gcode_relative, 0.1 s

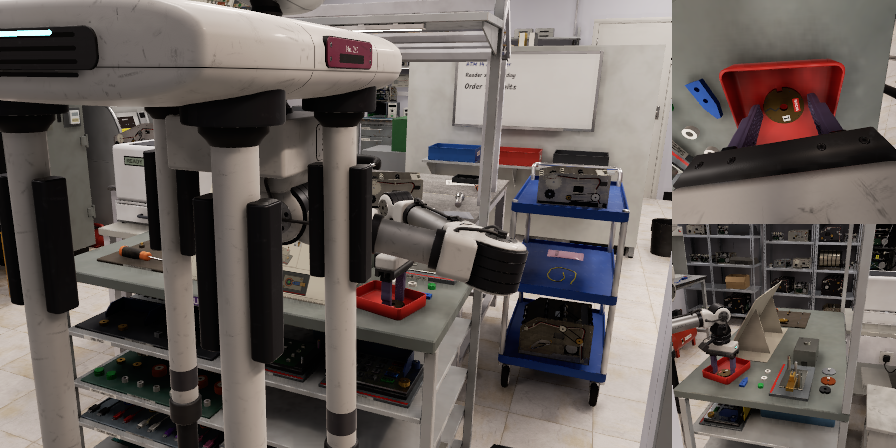R 541 -102 16, 0 0 -100, -100 9 0, 63. Base. Camera -631 -473 514, 89 39 -25, 41 -91 1

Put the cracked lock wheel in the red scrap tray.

G91 G1 X-0.1 Y0.1 Z1.8
